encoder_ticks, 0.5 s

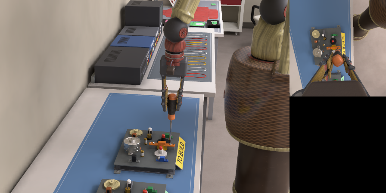R joints -50 10 41 101 -6 28 135, 340 355 217, 3 -3 -100, -98 -17 -2, 32. Torso joints 435. Base. Camera -23 1661 847, 31 -86 -41, -94 -34 0
1475,2160,2520,3199,1985,2363,3587,32,435,0,0,2048

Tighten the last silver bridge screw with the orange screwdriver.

1482,2144,2512,3249,1997,2309,2823,20,435,0,0,2048
